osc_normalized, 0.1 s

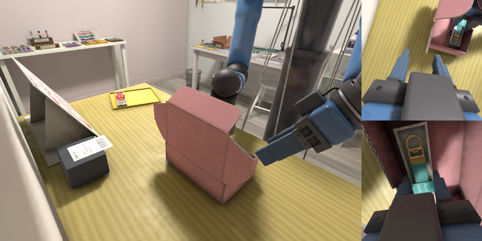R 536 1 52, 10 3 -99, 99 -4 10, 45. L 654 196 240, 17 -58 -79, -99 -9 -14, 50. Base. Camera 972 285 467, -60 -61 -51, -72 70 2

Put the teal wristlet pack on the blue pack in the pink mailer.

[0.001, 0.000, -0.038, -0.002, 0.005, 0.000, -0.19, 0.000, 0.000, 0.000, 0.000, 0.000, 0.000, -0.07, 0.000, 0.000, 0.000]
